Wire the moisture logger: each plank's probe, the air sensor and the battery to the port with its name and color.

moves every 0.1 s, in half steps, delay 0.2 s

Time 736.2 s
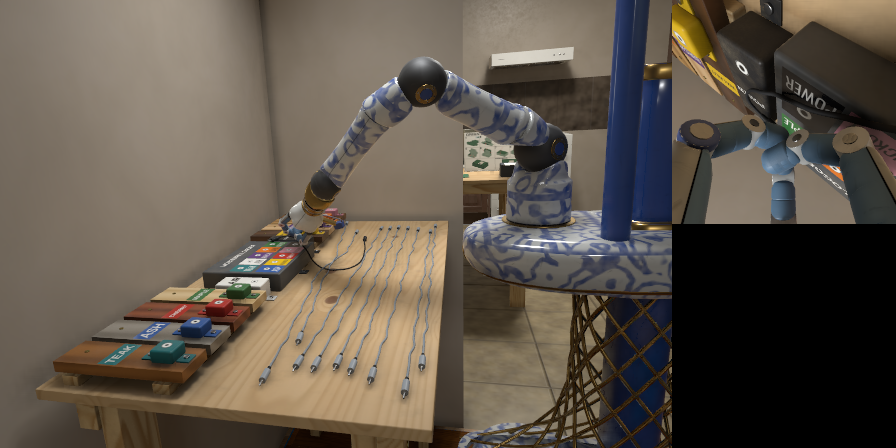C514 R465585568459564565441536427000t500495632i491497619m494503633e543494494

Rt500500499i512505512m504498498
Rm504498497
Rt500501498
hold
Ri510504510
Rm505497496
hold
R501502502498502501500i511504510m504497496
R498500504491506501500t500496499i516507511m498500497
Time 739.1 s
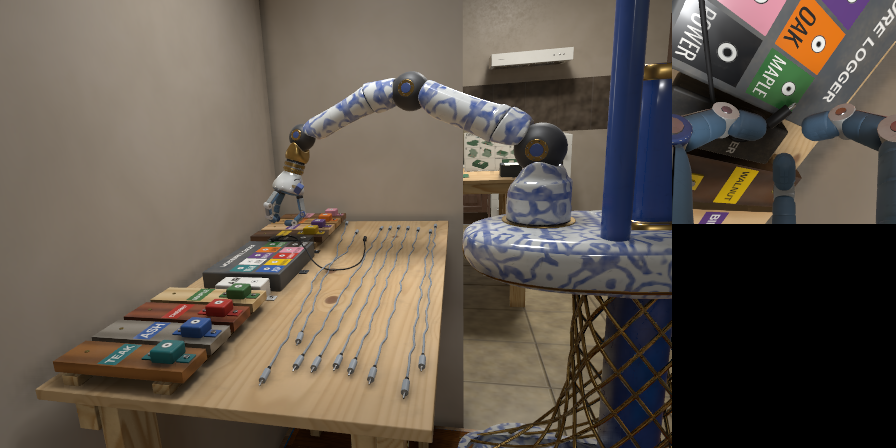C514 R454578578465593486407468519030t500477632i520512632m480512632e547495557

R489518513467526508500
R492524510478518506500
R496528505488508503500
R498518501494504501500
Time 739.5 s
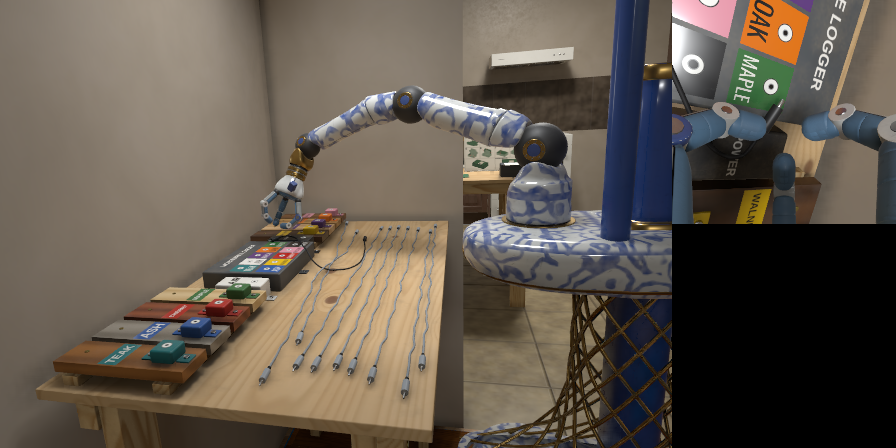C514 R451580581456585472415471545030t500477632i520512632m480512632e548503565

hold
hold
hold
R499508503500494500500t500504500i497498500m503498500
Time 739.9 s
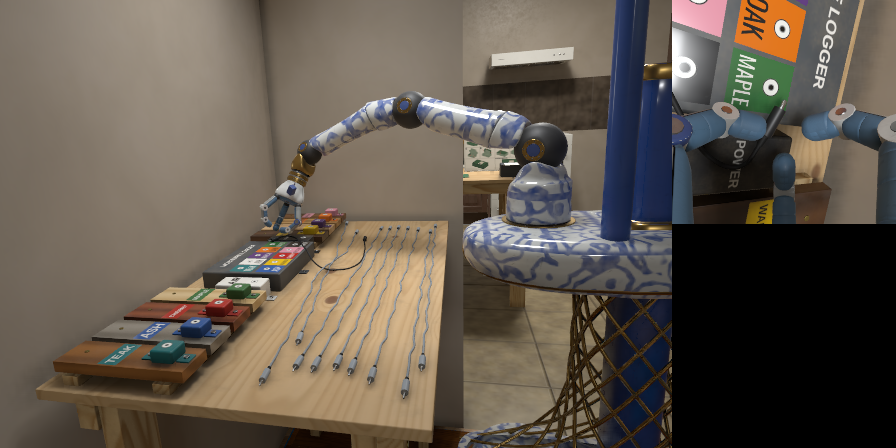C514 R450583581455584470417473548030t500477632i520512632m480512632e549507567

R501514506499488498500t500503499i496497498m504498498
R501522509498484497500t500511494i485491490m515491490
R499526510499482498500t500499500i499499500m501500500
R499524505499488498500t500508496i490494494m510494494
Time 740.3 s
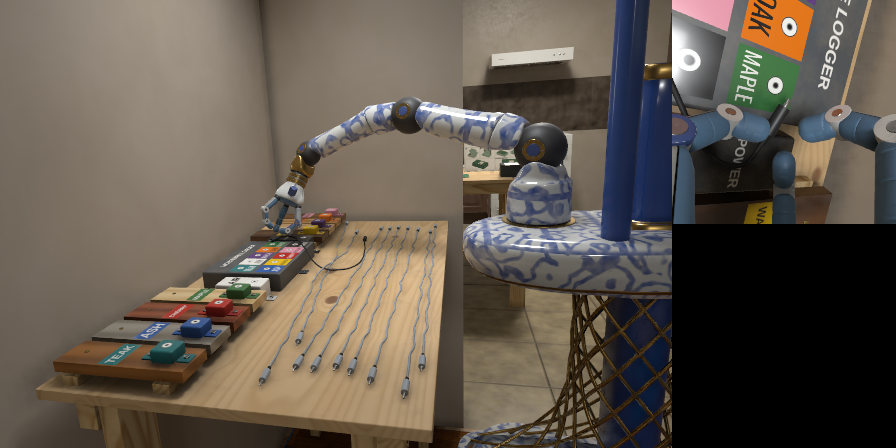C514 R450585582457584466414474543023t500480632i517510631m483510631e548510568

R499520503499494498500t500497503i506504505m494503505
R501516502i505503504
R501516502
R500510500m497502502
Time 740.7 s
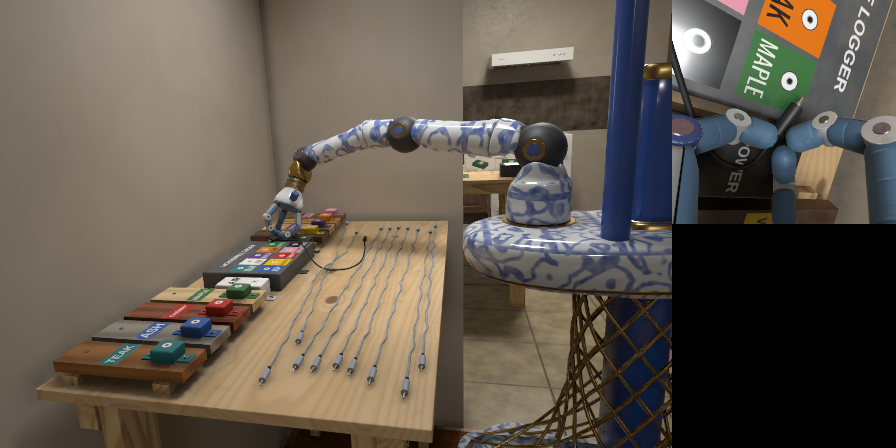C514 R451590583462584463410475537016t500483631i513508631m486508630e544523567

Rt500499501
Rm496501502
Rm496502503
Rt500503500i498499500m499500502
R500508500498498501500t500506500i496497500m502498502
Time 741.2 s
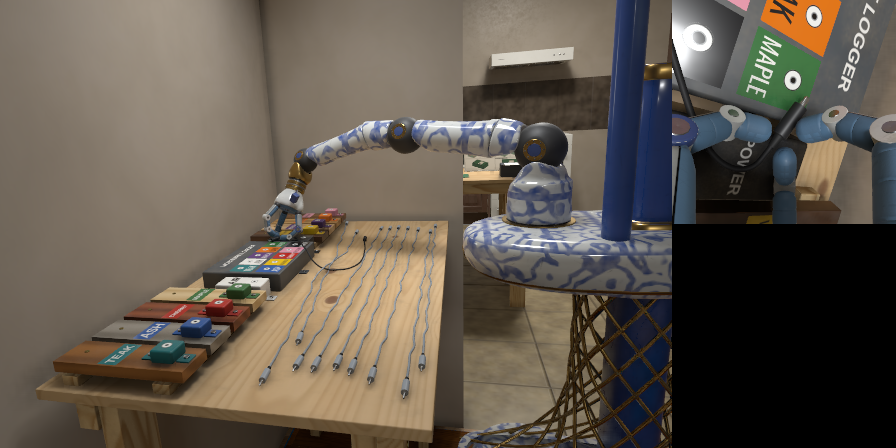C514 R451590583461584463410475537020t500481633i516509633m486508631e544523567

hold
R499508498t500505500i496497500m503498501
Rt500504500i495498500m503497501
Rt500499500i499500500m503497501
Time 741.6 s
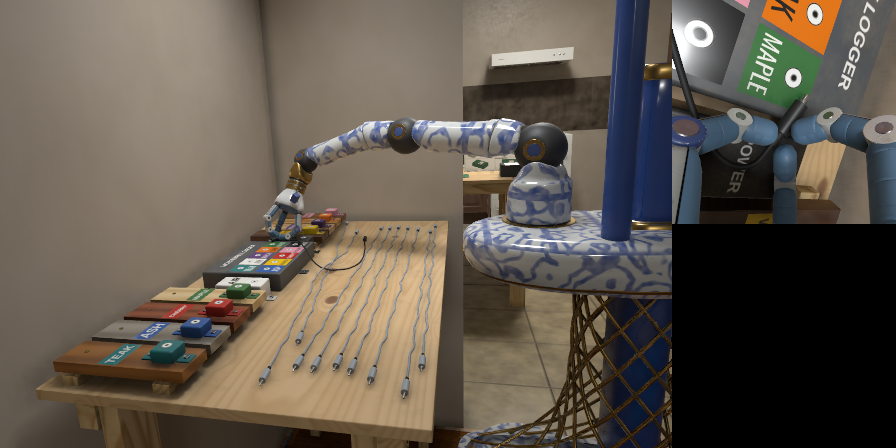C514 R451590583461584463410474536011t500487633i512507633m489507632e545524567

Rt500499499i501500500m504497500
Rt500503498i499498499m501499498
Rt500505497i495497497m503497496
Rt500507497i493496496m505496495
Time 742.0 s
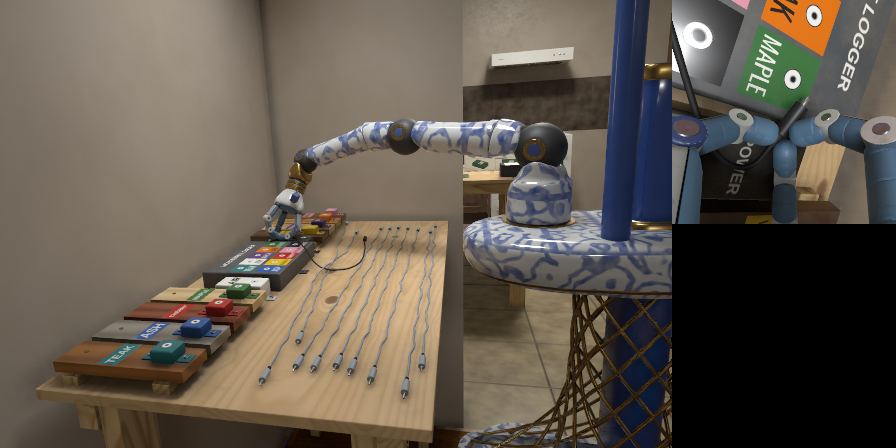C514 R450590583461584462410475536009t500486633i512507632m492506633e544524567

hold
Ri496498499
Ri497499500
R499500498i498499500
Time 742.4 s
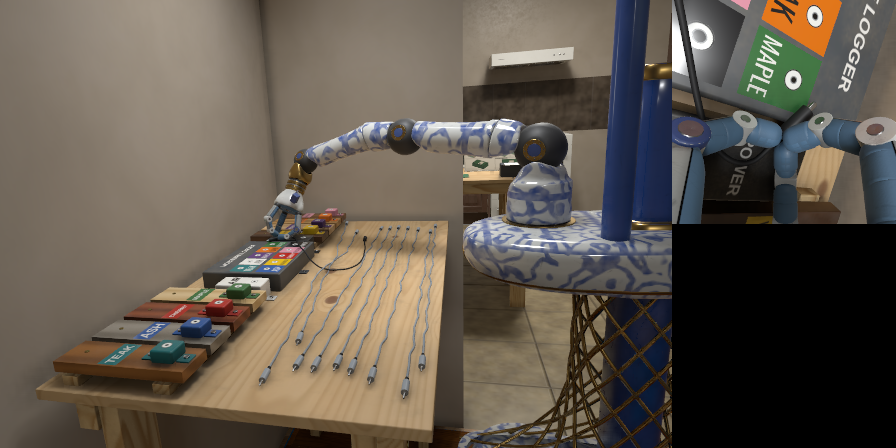C514 R451590583461584462410475536003t500490632i506504628m492506632e544524567

R499494498
R500488500
R501482502t500503498i500500501m504496497
R500478500
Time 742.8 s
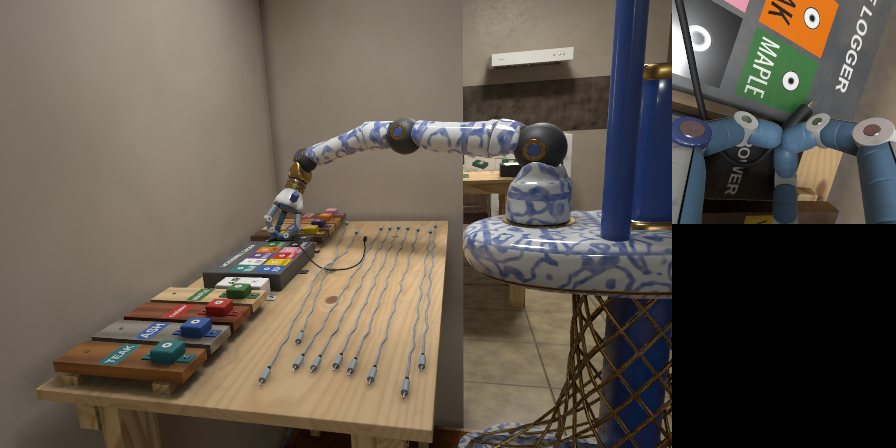C514 R450589583461584462410475536002t500490632i506503629m492506632e544523567

R500474500
R502468499i499500500
R502466499
R500478500
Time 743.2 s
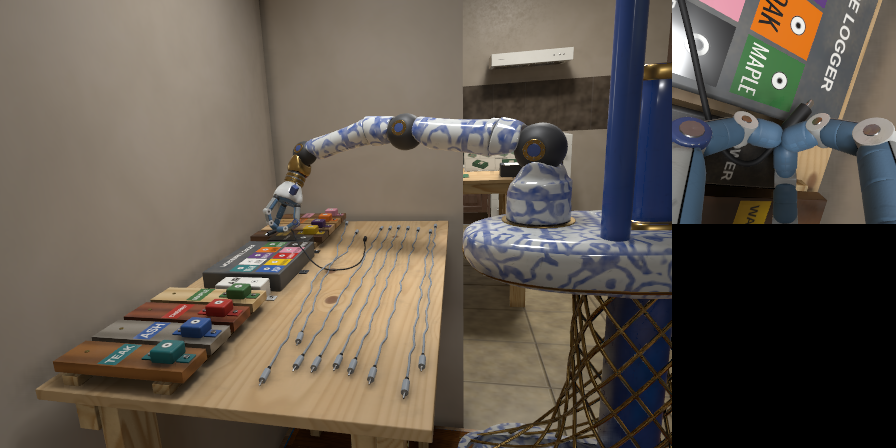C514 R450584583461584462410475536002t500490632i506503629m492506633e545521567

R500494500
hold
hold
R502496496509494499500
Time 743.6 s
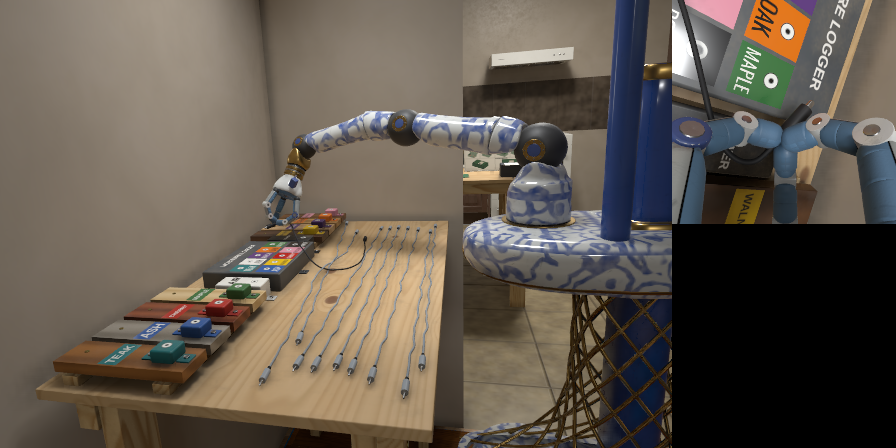C514 R450579583461584462410475536002t500490632i506503629m492506633e545518567

R507488491518488499500
R510478485528480497500
R511474484536476495500
R512472481541474494500t500504498m505496496
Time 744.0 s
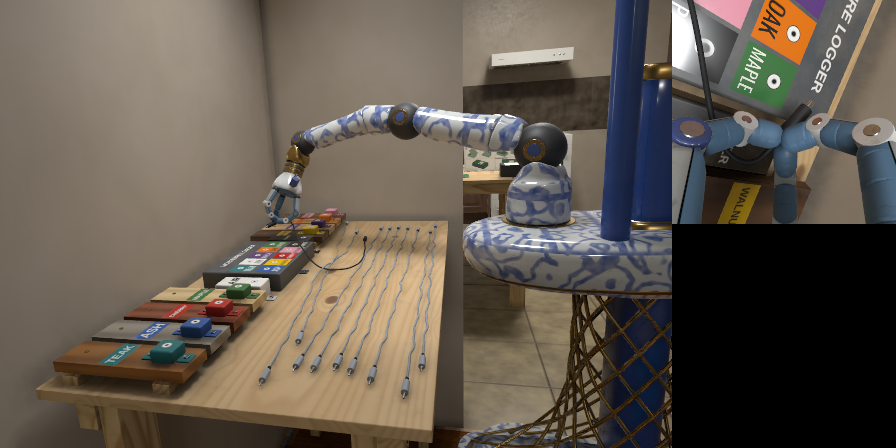C514 R451578582464588468408473528002t500490632i506503629m492506633e545514566

R514472480541472494500
R515472482541472494500i498499500
R514474480541472494500t500505497i498499499m506495495
R517476478541472494500i497498499
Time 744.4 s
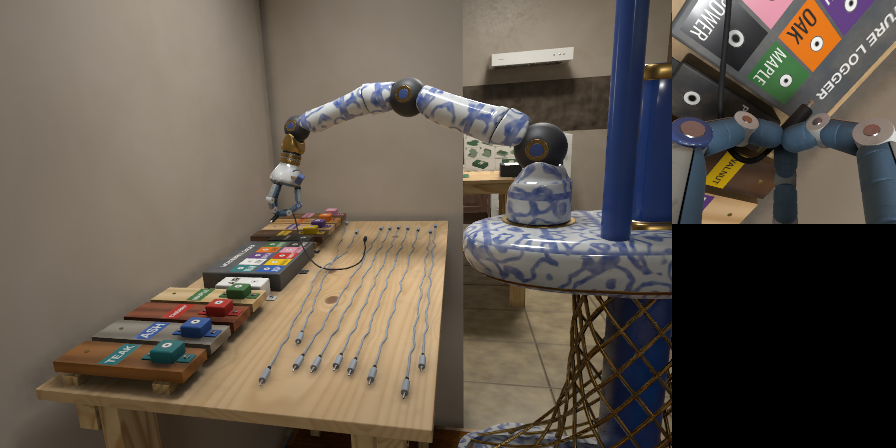C514 R454570578473596492404472496002t500490633i506503630m492506633e546496555

R519480477539472495500m507495495
R519482477539474495500
R518484475541474494500
R519484473541472494500
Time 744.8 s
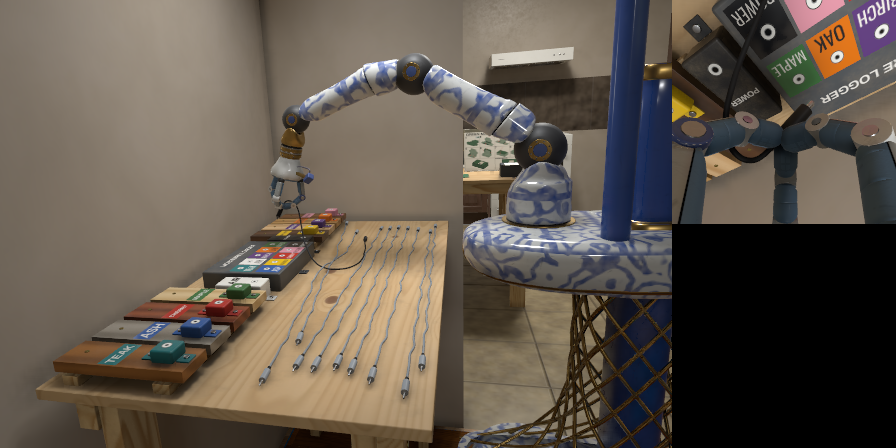C514 R458566575475596512406479471001t500490633i506503630m492506633e548486546

R521486473541472494500
R522490475541474494500
R521492473539474495500m506495495
R521494473539474495500m507494494
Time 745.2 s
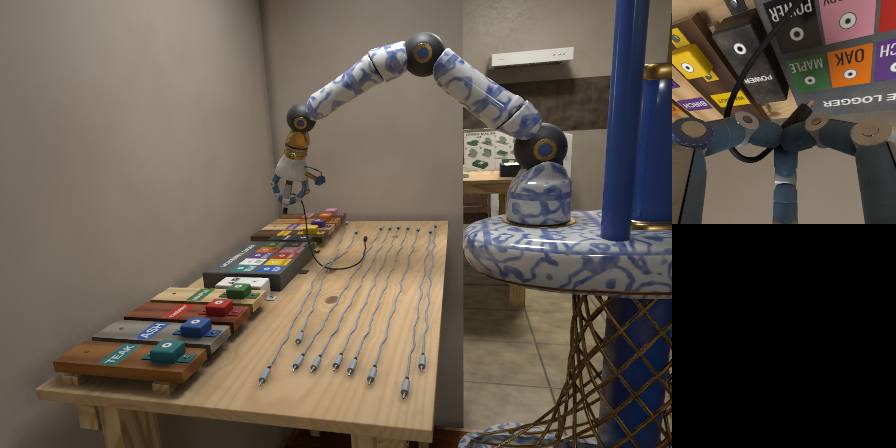C514 R462562570473589536415495448001t500490633i506503630m492506633e552477533

R521496476539476495500
R518500480537476496500m506495495
R516506484535478496500m507495494
R513514490528482497500i498499499m506495495
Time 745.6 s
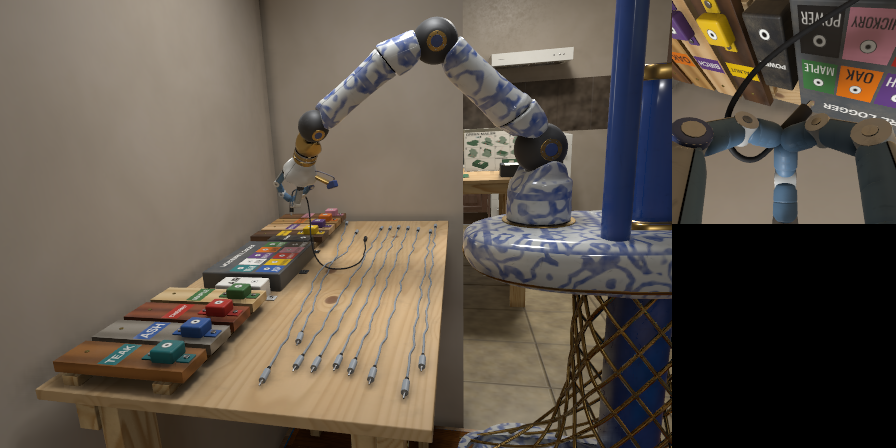C514 R466560565466577554427515433001t500490633i506503630m492506633e555471519

R507522496524484497500t500504498i499500500m505496496
R499536505517490497500
R492550514511494498500
R487556522m505495496
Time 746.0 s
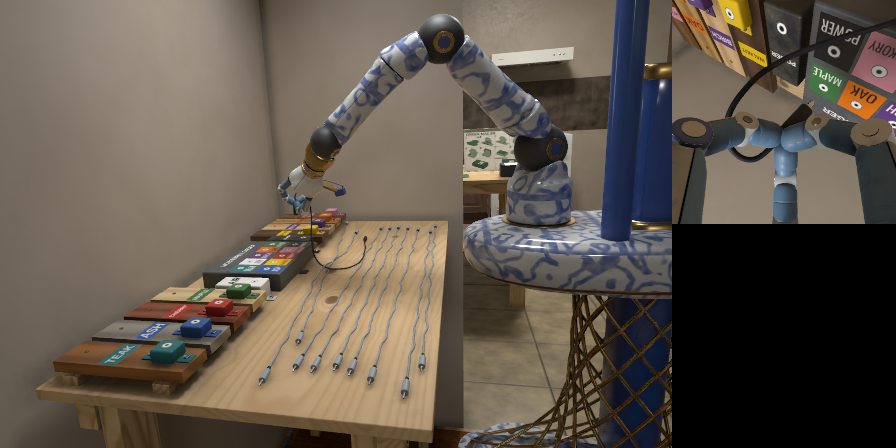C514 R468563563460566563437530428001t500490633i506503630m492506633e556472507

R487556524
R491546520t500505497i498499499m506495495
R496534512m507494495
R498520504m506495495
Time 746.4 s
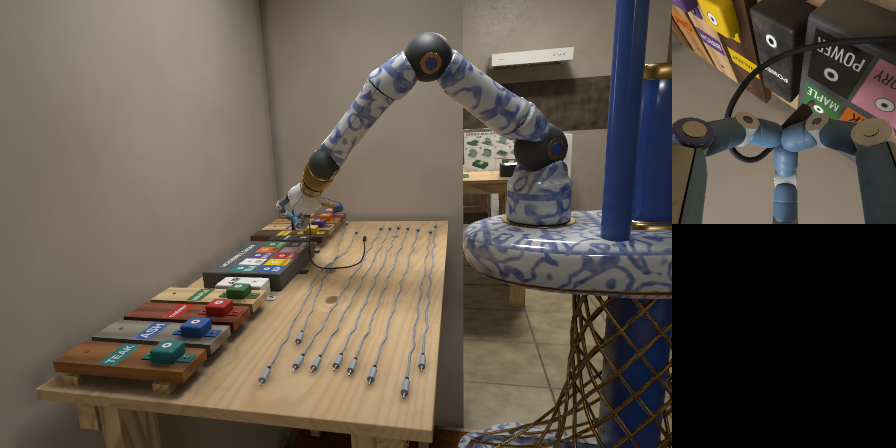C514 R465574568459564565439533428001t500491633i506503630m492506633e549481504

Rt500504497
hold
hold
hold
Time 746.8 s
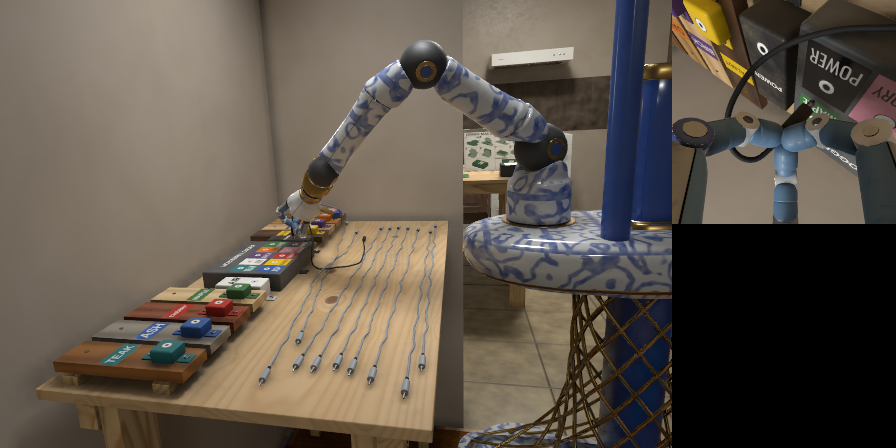C514 R464577569459564565439533428001t500491633i506503630m492506634e546484504

hold
hold
R505510497
R509516495
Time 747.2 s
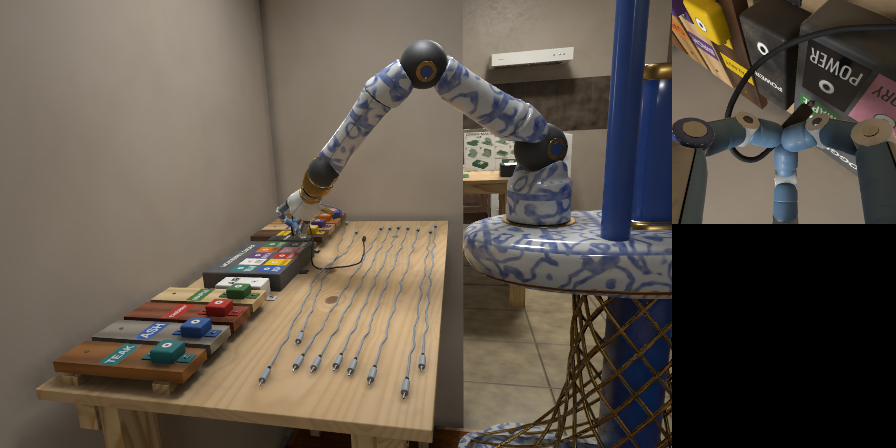C514 R464577569459564565439533428001t500491633i506503630m492506634e546484504

R505516497
R498516501
R495516503
R495514503
